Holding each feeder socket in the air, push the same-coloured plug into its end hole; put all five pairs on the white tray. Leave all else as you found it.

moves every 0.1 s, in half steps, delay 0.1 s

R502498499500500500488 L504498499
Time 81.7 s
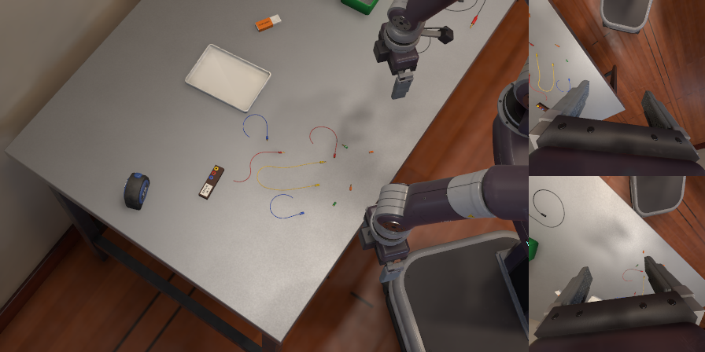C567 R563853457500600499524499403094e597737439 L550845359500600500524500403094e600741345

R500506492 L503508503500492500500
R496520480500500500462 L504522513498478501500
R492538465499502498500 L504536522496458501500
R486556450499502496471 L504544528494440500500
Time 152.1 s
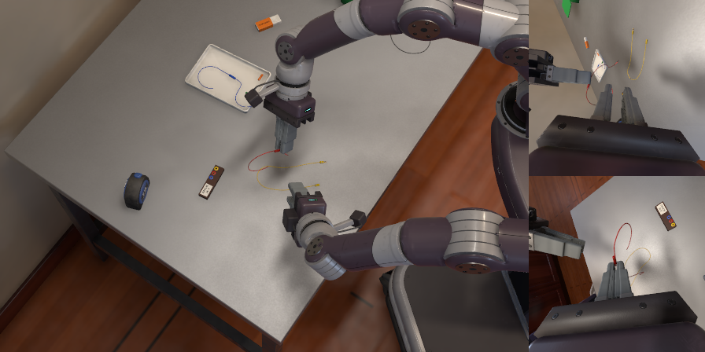C567 R506857418490587451427527562004e564762436 L513860396481563575494575435021e578780343

R449514591539432541500 L528540532449502481500
R449514590540430537500 L526544532447496488500
R449514590540430532500 L526544534446492495500
R449514590542430532500 L529550535446488501500
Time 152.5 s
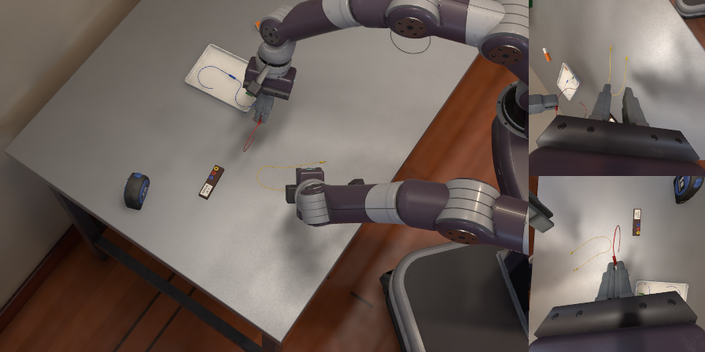C567 R494861437484593467403490521004e561769442 L518869403494588548502548412024e577781356

R449514591544430531500 L529554535448486509500
R447516592548432528500 L526558534456486515500
R446522595551434525500 L522560527466486520500
R449542585550436521500e486576516 L515556516478488517500e516532533
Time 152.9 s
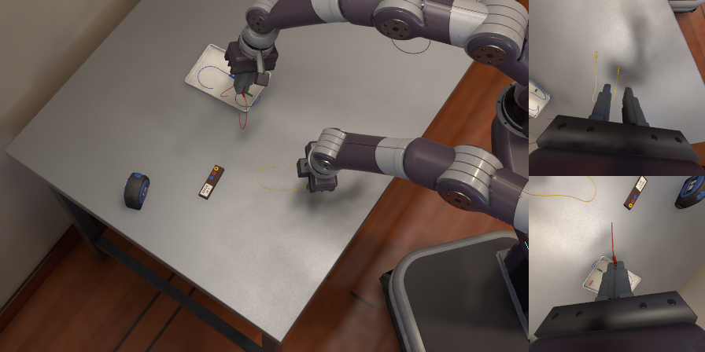C567 R483865457475596486411471465004e557778446 L523881411487598513510514402024e582788372

R459566568547440518500e492550509 L510544505490494509500e510542522
R473582545541450513500 L506528500497498505500
R488584522532462510500 L505512496
R495566505521474507500
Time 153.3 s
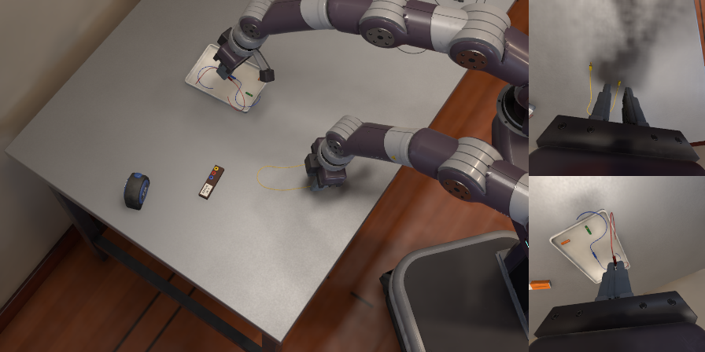C567 R473880472464593505441482421004e553794449 L525891414479598502515505401024e585796378

R502550499511486503500
R502528499505496503500
hold
R503500497
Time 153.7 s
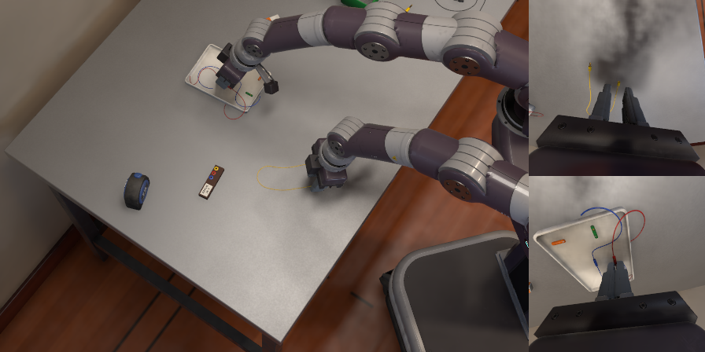C567 R473890473461592508449486415004e552800449 L525891414478598502515505401024e585796378

hold
hold
hold
R502506499
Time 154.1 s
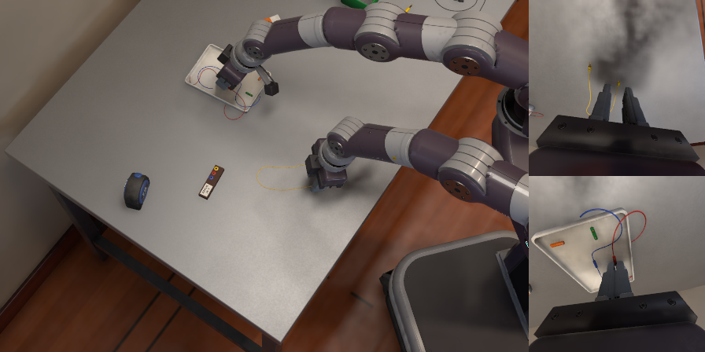C567 R473890472461592509449486415004e552800449 L525891414478598502515505401024e585796378

R502514499
R502512499
R504506499500500500510
R503502497500500500506
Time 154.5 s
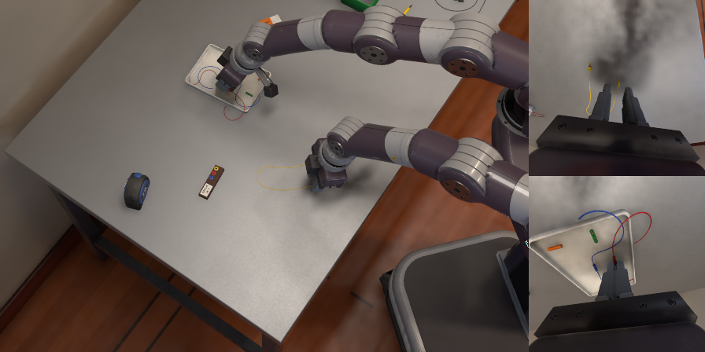C567 R473893473461592508449486415009e552803449 L525891414479598502515505401024e585796378

R503494497 L501500498500500500489
R503476497501498502500 L495510497
R509456495502496499500 L491520496
R529440485502488493500 L493516496
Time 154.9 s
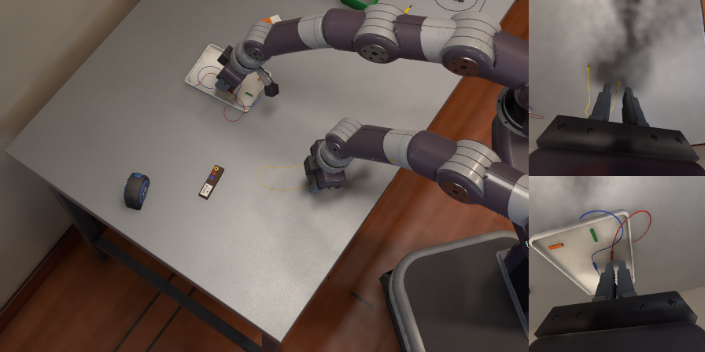C567 R473889472461592508450487415010e552798449 L524893414479598501515505401024e584800378

R552434473502478487500 L499510496
R574446462503470482500 L501502498
R589466454505464482505 L504502499
R596478450506460484500
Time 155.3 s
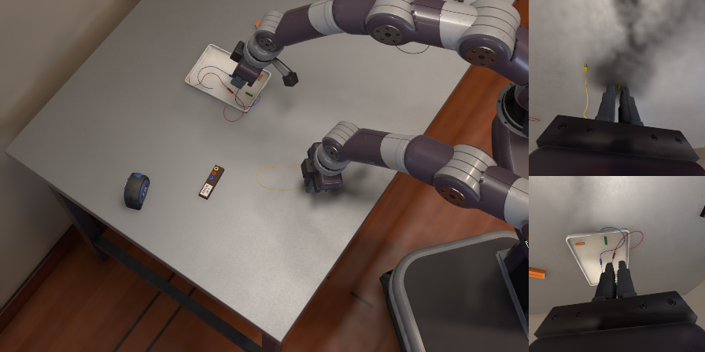C567 R485879467468595505464493407011e556783447 L523895413479598502515505401013e584802378

R601482446507458488500
R602484448507458488500
R600484449507460488500
R589486454502468485500
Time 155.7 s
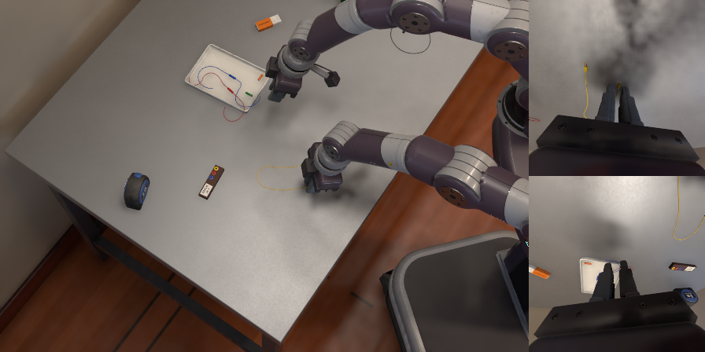C567 R505875456474597502493500400015e564768443 L523895413479598501515505401013e584802378

R576488460499478484503
R556492471499488488500
R536494481498494494500
R522496490
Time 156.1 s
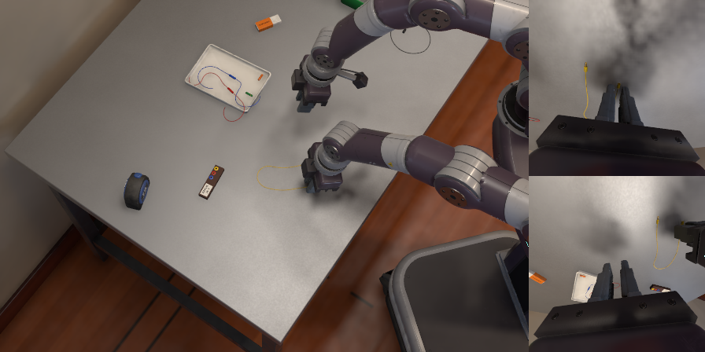C567 R519873449482598500506501400018e569760439 L523895413479598501515505401013e584802378

hold
hold
hold
hold
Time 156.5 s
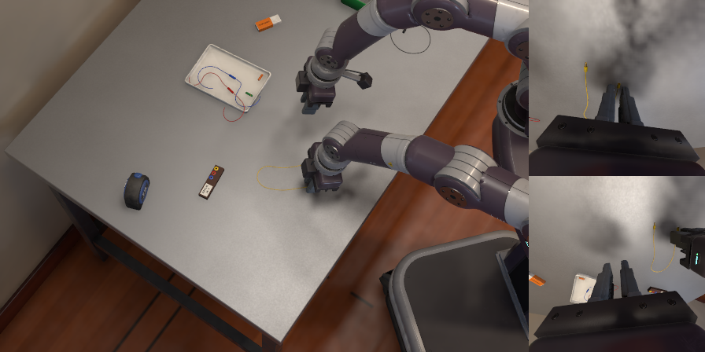C567 R521873449483598499507500400018e570759439 L523895413479598501515505401013e584802378

hold
hold
hold
hold
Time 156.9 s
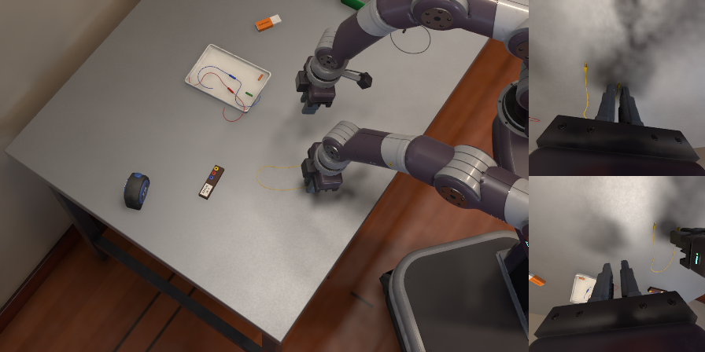C567 R521873449483598499507500400018e570759439 L523895413479598501515505401013e584802378

L504500499
L504498499
hold
hold
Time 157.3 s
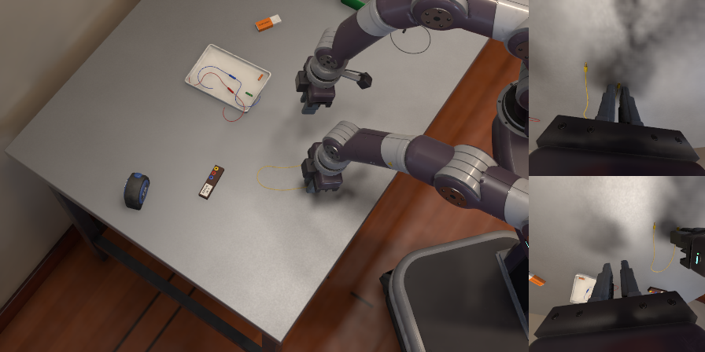C567 R521873449483599499507500400018e570759439 L523895413479598502515505401013e584802378

hold
L501498498502498499487
hold
R501498498 L501498498500500500500
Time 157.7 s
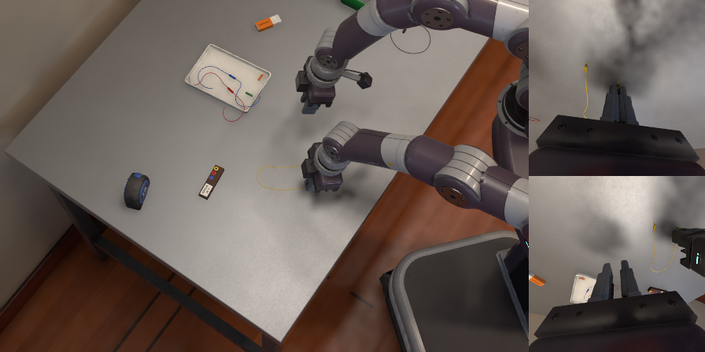C567 R521873449483598499507500400018e570759439 L523895413479598502516505401004e584802378

hold
L504488499
L503472497
L501460483500496500500
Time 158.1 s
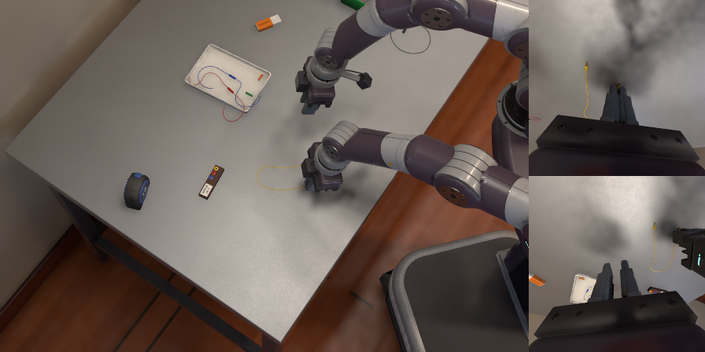C567 R521873449483599499507500400018e570759439 L523893413479598502515505401004e584801378

L499454459499492498500
R505500490 L496458441499488498500
R510506476 L495468433500484500500
R516516456500500500504 L495478431501484502500
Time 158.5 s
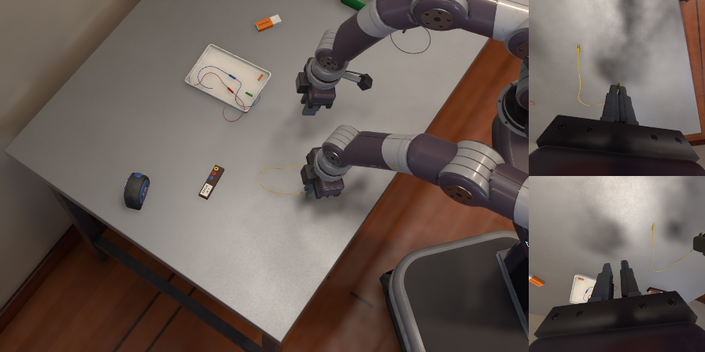C567 R522874446483599499507500400018e570759438 L522884403479598501524506403004e583788372

R523526435498500499500 L496484435500488500500
R526536424 L499488446498492499500
R526542422 L499492459
R523546435501500502500 L499494475
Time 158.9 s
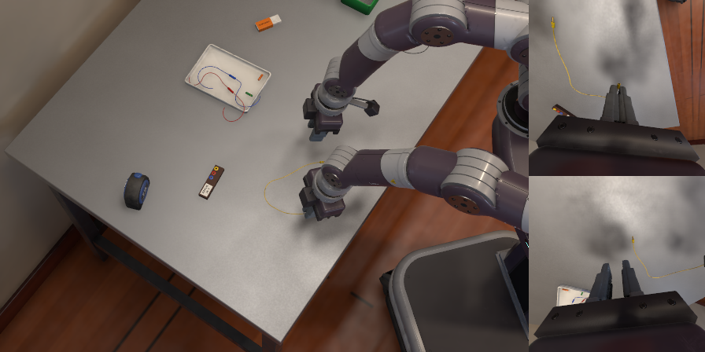C567 R526880434484599498507500400022e569761432 L521882392479598499529505405004e582783367

R518548453 L501496489
R511542472501500502503
R507532488
R503520495
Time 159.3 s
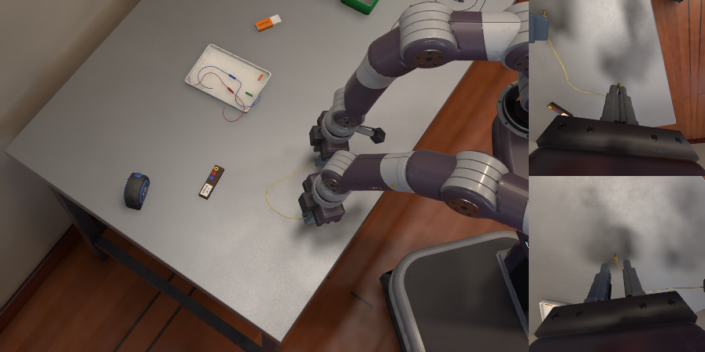C567 R529891426483599499507500400025e564769426 L521882390479598498530505405004e581782366

hold
hold
hold
R496510499500498500496
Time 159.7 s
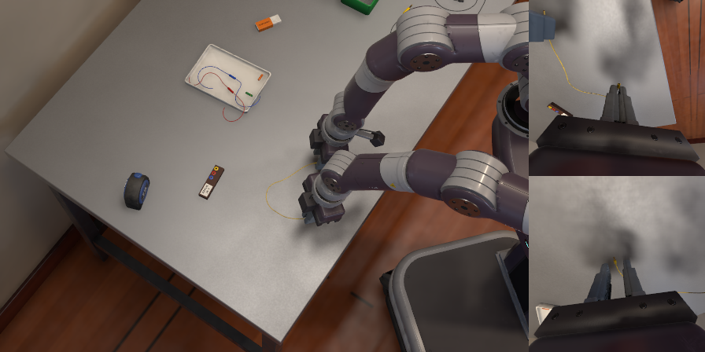C567 R529892425483599499507500400025e564770426 L521882390479598498530505405004e581782366

R490522501500496500500
R494520500
R499510498501498502500
R501502498
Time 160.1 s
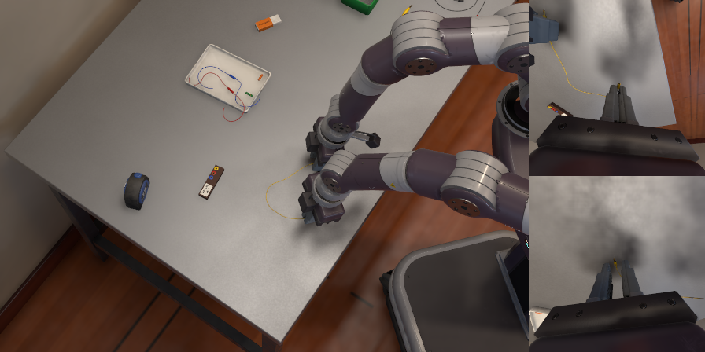C567 R527896426483599499509500400021e563774426 L521882390479598498530505405004e581782366

R502502499
R502504499
hold
hold
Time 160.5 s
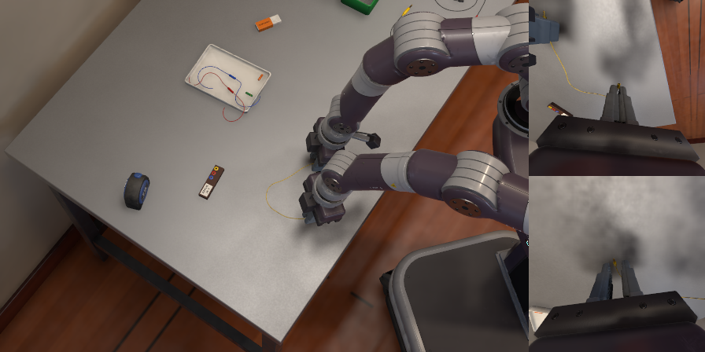C567 R527896426482598499509500400021e563774426 L521882390479598498530505405004e581782366

R504500499
R502496499
R502496499500500500500
R500496500500500500479
hold
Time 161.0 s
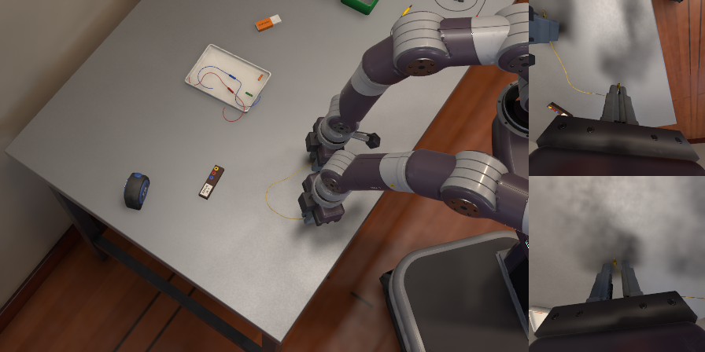C567 R527896426483598499509500400021e563774426 L521882390479598498530505405004e581782366

hold
hold
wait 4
R502494499
R502478499
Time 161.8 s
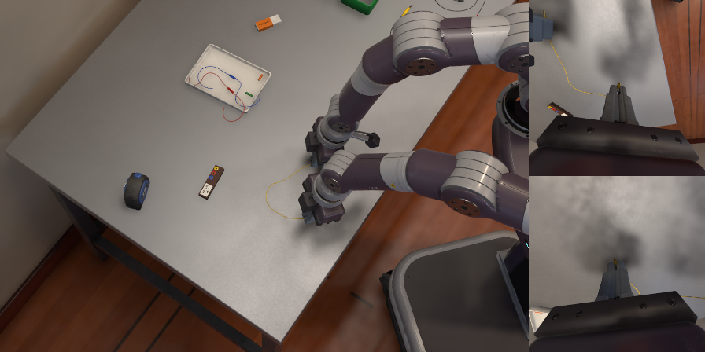C567 R527896426483598499509500400004e563774426 L521882390479598498530505405004e581782366

R502456499498498499500 L502496501502498499500
R500428500490490495500 L507490510508486498500
R492406502485484492500 L510484522515472494500
R480394504476476496500 L516478533526456488500
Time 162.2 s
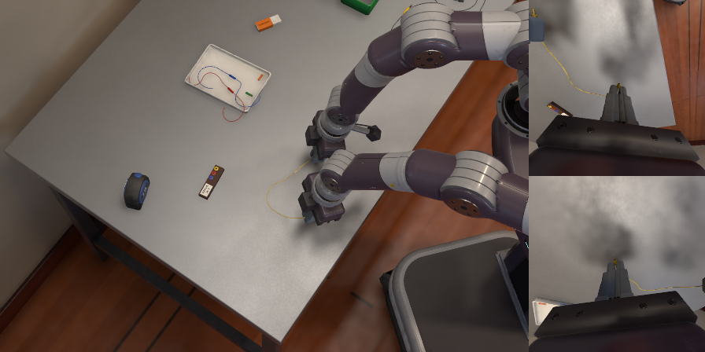C567 R526884426484599494514496401004e569764428 L521881391480598501536508407004e581781366

R470396504468472503500 L515474539535444484500
R458402506462470513500 L515474539540436480500
R452406505459470524500 L515476539541432478500
R447408505461474532500 L514478535542432473500
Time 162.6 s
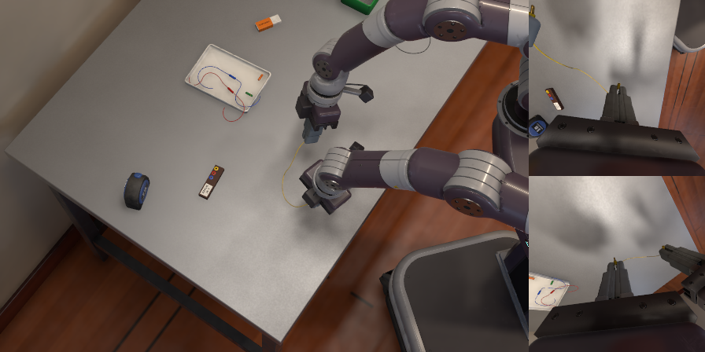C567 R520866427485595472531478408004e574758434 L524877399488598516568520429004e581779365

R447416505464480533500 L516478533541432470500
R464460498473484529500 L513478532542434465500
R487508489481486520500 L513478532541436461500
R502530487489492512500 L513480532540440459500
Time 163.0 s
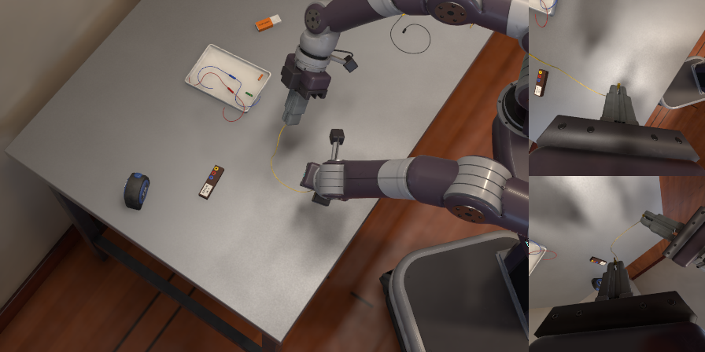C567 R510851428472580447551465421004e576759441 L527872407494592540596516477004e580777361

R507528490 L513480530542440457500
R507514496 L515480529543442454500
L513478532543444454500
L512478534543444452500
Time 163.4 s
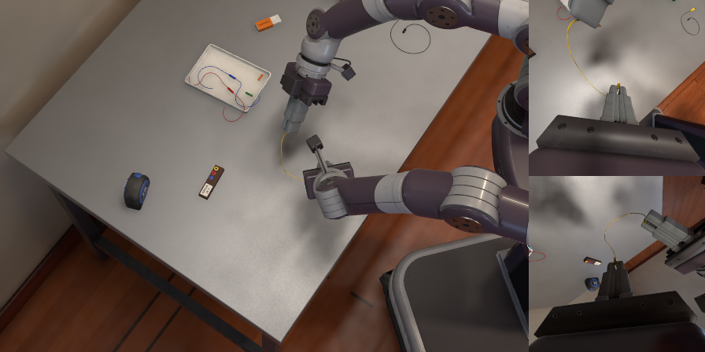C567 R510856426470576442556464425004e575764443 L529868414499575566595480525004e579779357

L509478537543444452500
L503478541545444452500
L497478540545446454500
R503498497 L490480538544448458500
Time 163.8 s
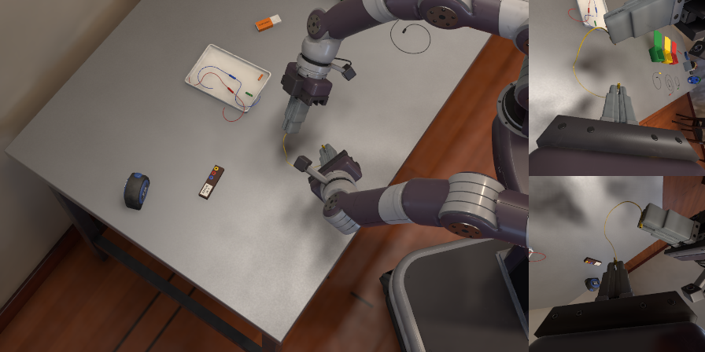C567 R510856426470576442556464425004e575764443 L530864422492555583570444544004e579781357

L483484536541448463500
L473490530537452469500
L468494526531462477500
L470496519519478486500
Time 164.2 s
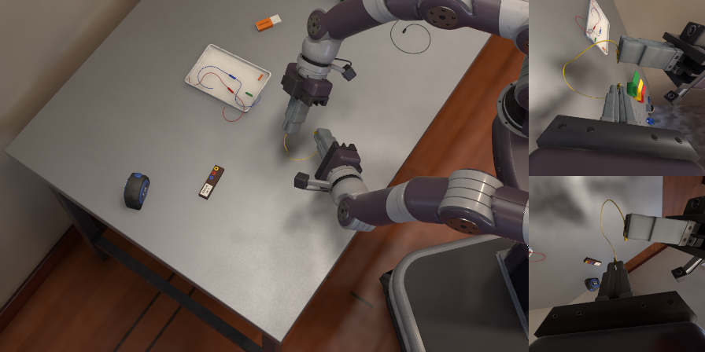C567 R510856426470576442556464425004e575764443 L526861430473534590534416542004e580786360

L479498512
L489498505
hold
hold
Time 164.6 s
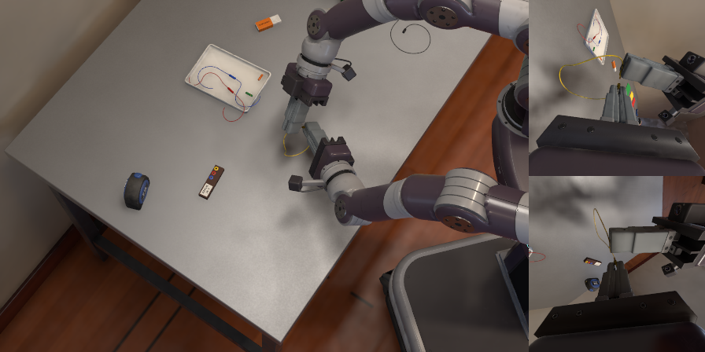C567 R510856426470576442556464425004e575764443 L521861433466528590525411537004e580791362

hold
hold
R504498505498504499500
R507500509497510497500
R509500508
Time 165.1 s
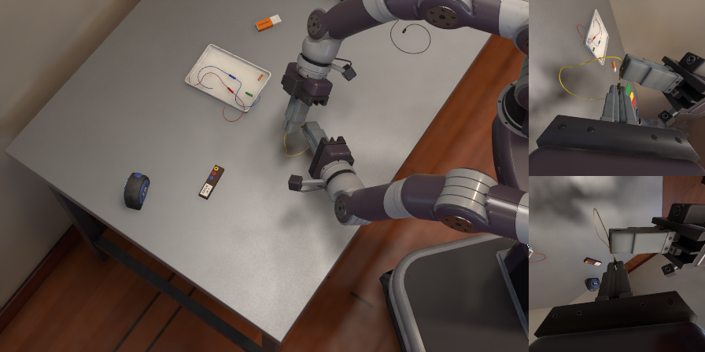C567 R510856426470576442555463425004e575764443 L521861433466528590525411537004e580791362

hold
R504498499
hold
hold
hold
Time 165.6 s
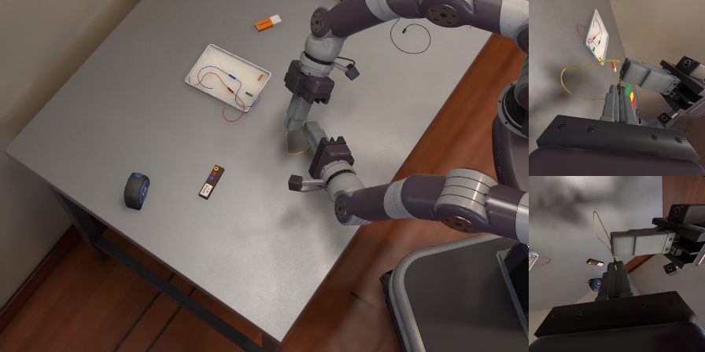C567 R511857427469576442552462423004e575764444 L521861433466528590525411537004e580791362

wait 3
R504498499
R506500500
R509502502
R511504501500502500500
R513504501499502498500
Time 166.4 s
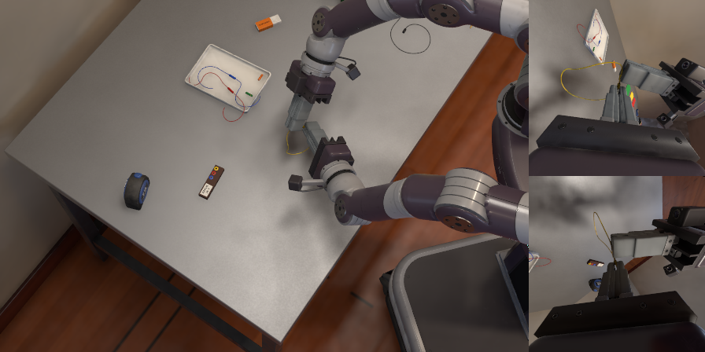C567 R512857428468575442551462423004e576764444 L521861433467529590525411538004e580791362

R513504502
R515504502
R515506502
R517506501501500498500
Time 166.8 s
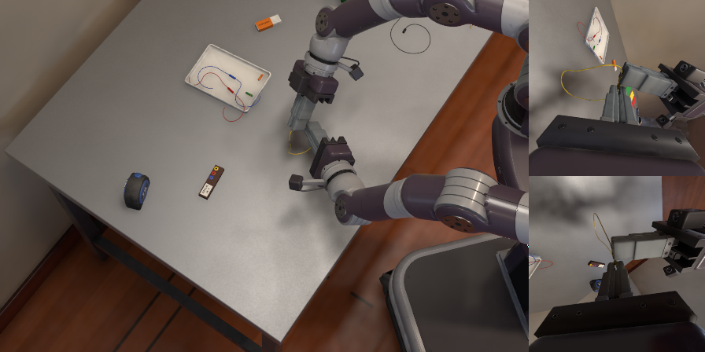C567 R514858428468575442551462423004e577764444 L522861433467529590524411538004e580791362

R518506503501500496500 L495492497501496502500
R515506502
hold
R508502500 L493490496
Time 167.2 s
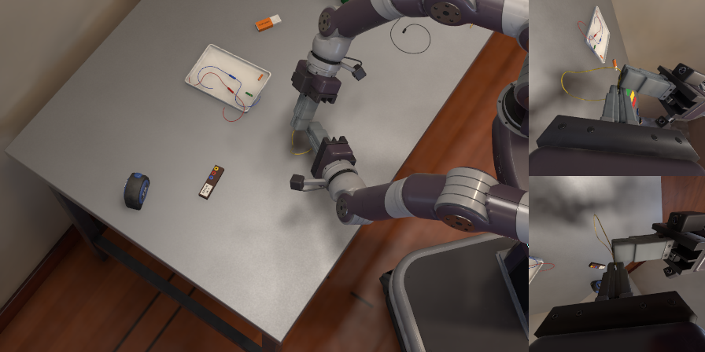C567 R515859429468575442550461422004e577764445 L522862434467530590524411538004e580791363

R506500498
R503498497502498499500
R501496496
R499494496502498501500
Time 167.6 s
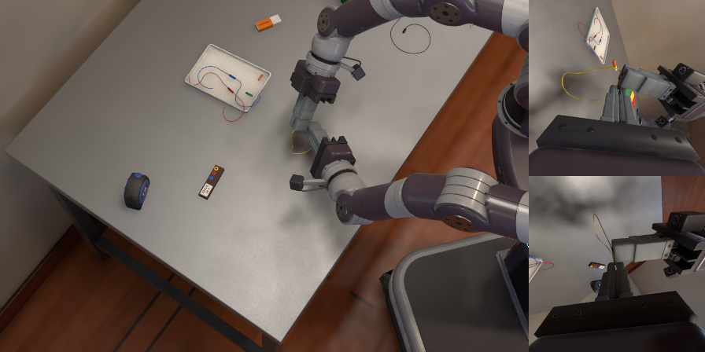C567 R514858429468575442551462423004e577764444 L522861433466529590524411538004e580790363

R497492497
R497494497501498502500
hold
R499496498
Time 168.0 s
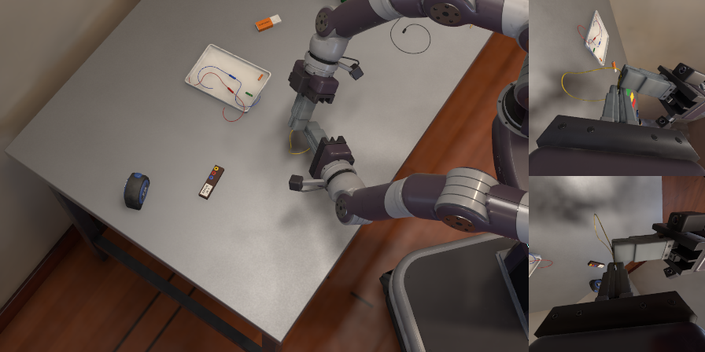C567 R513858428469576442552463423004e577764444 L521861433466529589524411538004e580790363

hold
hold
L504498499500502500510
hold
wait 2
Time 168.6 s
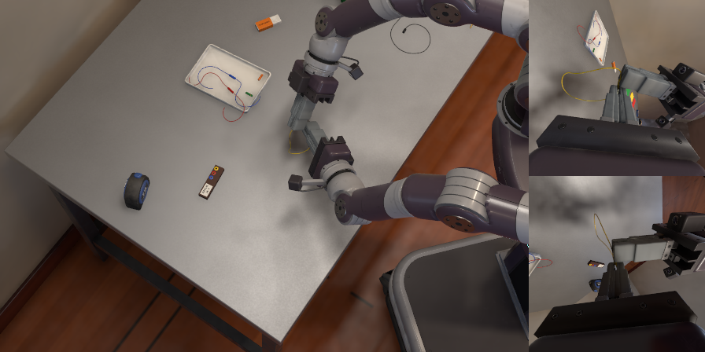C567 R513858428469575442552463423004e577764444 L521860433466529590525411538004e580790362

hold
hold
hold
hold
L507498494
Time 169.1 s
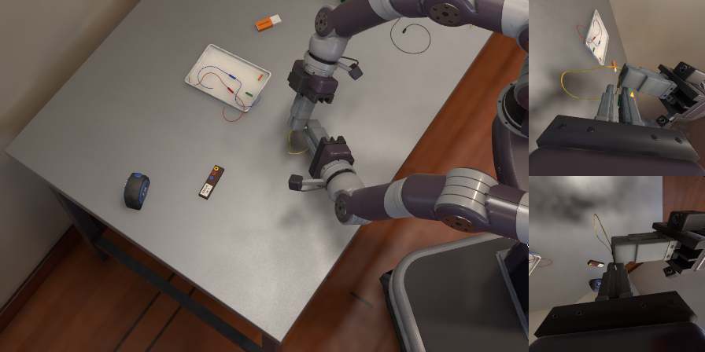C567 R513858428468575442552463423004e576764444 L521861433466529590525411538014e580790362

L511496488498498499500
L524494476491500496500
L544494458483506492500
R498488499 L546500437481510493525
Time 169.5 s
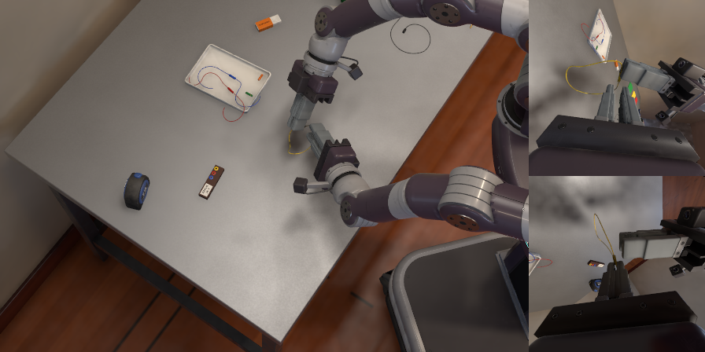C567 R513858428469575442552463423004e576764444 L524860430467533588523412542014e581787362

R485474498502502499500 L537510417484510494500
R471472515506508498500 L522516410484506494540
R457484548510520499500 L513520415486500496539
R454502578515530496500 L508518433491498496525
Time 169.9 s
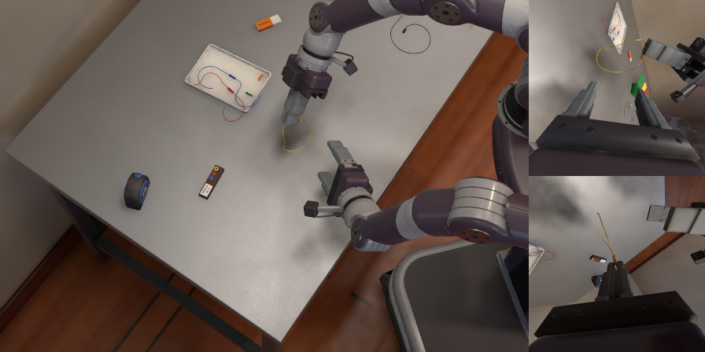C567 R508854431467577446548464420004e576762444 L531862413472545585521417551078e581778353

R454516594517538487500 L504512455495500497500
R456524600518544482500 L502506472
R456526600518548482500
R455526598516552485500 L503500495
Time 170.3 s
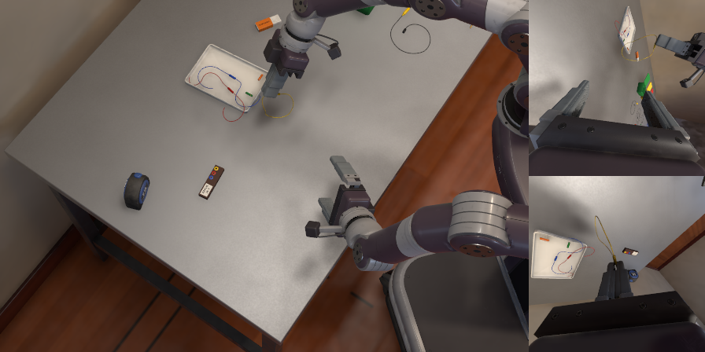C567 R498858450463586465521470407004e571765448 L531865404472548583520418554094e580777348

R456526600518556489500
R457532598517558493500
R460542593516556498500
R468558578515552500500
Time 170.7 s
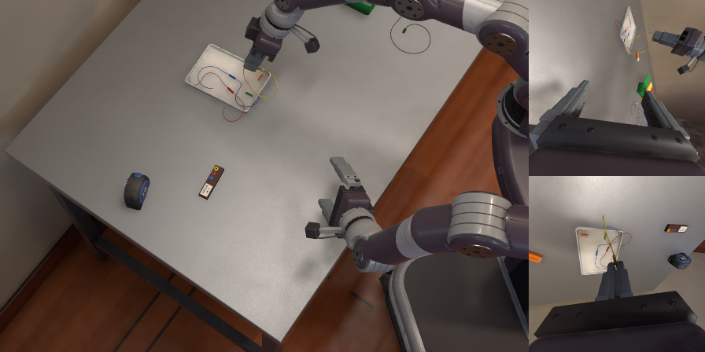C567 R488865471462592489481480404004e564772453 L531865404472548583520418554094e580777347

R477576557511546501500
R487584533507536502500
R496578514505524505500
R501560502505514505500
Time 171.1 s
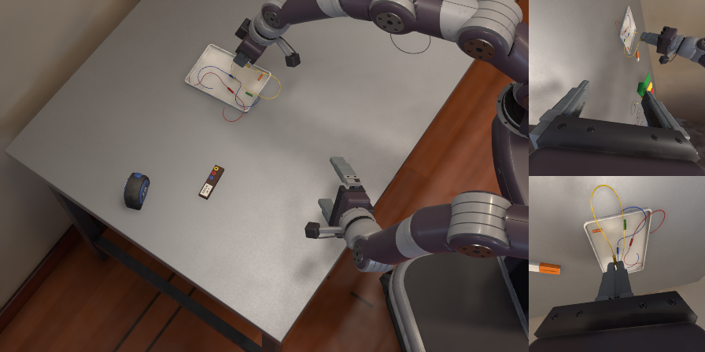C567 R483883482461592507452486414004e558789455 L531865404472548583520418554094e580777347

R503542497503508503500
R505526496
hold
hold
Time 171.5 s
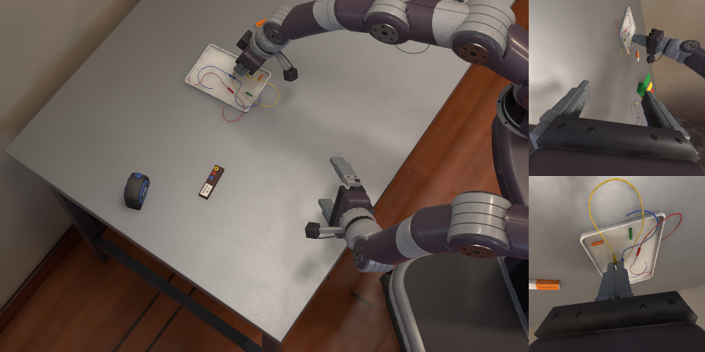C567 R483890481460591509449486415004e557793454 L531865404472548583520418554094e580777347

hold
hold
R502506499
R502514499
R502514499
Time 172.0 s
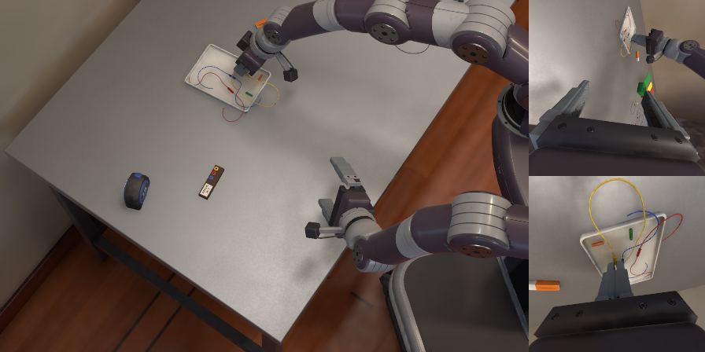C567 R483890481460591509449486415004e557794455 L531865404472548583520418554094e580777347

R504508499500500500510
R504500499500500500506
hold
R501496498
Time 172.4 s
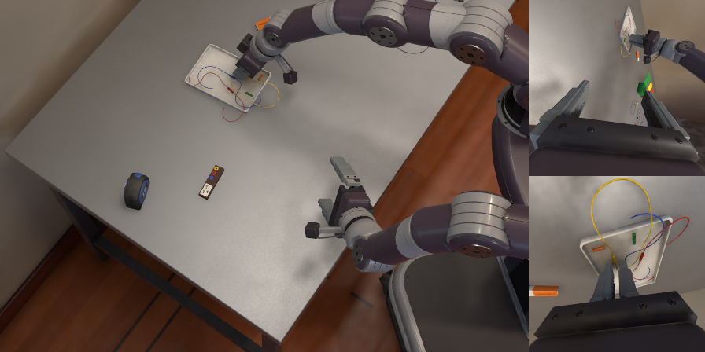C567 R483893482461591509449486415014e557796455 L531865404472548583520418554094e580777347

hold
hold
R504494499
R504478499
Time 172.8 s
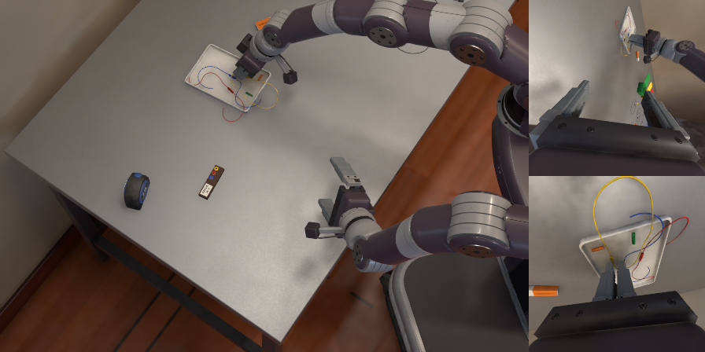C567 R483893481461591509449486415009e557796455 L531865404472548583520418554094e580777347

R504458499501500502520
R511438495
R518430491501500502540
R526434488500500500540
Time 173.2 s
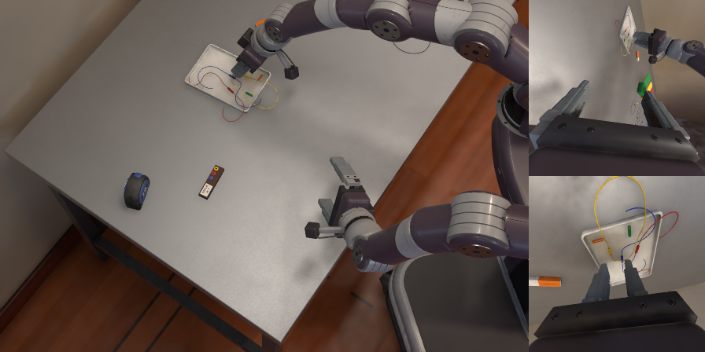C567 R484883481459591509449486415044e559785454 L531865404472548583520418554094e580777347

R530448487499500498537
R526464488
R520478490
R513488494499500498500
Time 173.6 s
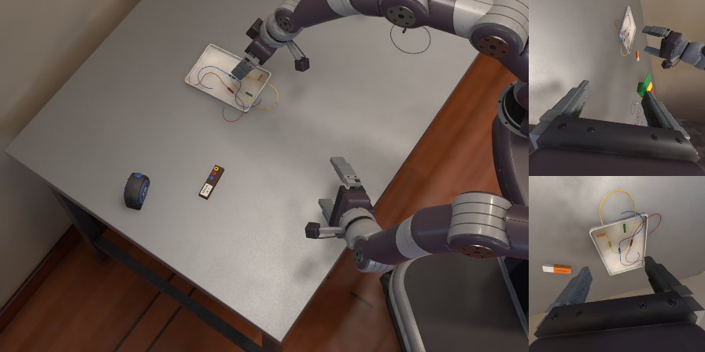C567 R489874479460591510449486415094e562776452 L531865404472548583520418554094e580777347

hold
hold
hold
hold
